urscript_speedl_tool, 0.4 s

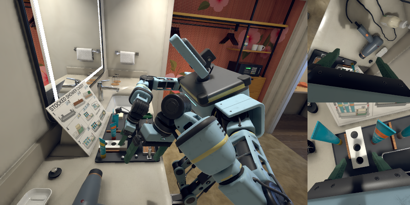R -130 497 611, -43 90 -4, -10 0 100, 78. L -4 359 350, -40 91 -6, -78 -38 -49, 110. Base. Camera 567, 3 41 91, 100 -8 0

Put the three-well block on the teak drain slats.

speedl(in_tool([0.003, -0.003, 0.006, 0.00, 0.00, 0.00]), a=5) # right
rq_move(75) # right
speedl(in_tool([0.000, 0.000, 0.000, 0.00, 0.00, 0.00]), a=5) # left
rq_move(0) # left
set_base([0.000, 0.000, 0.000])
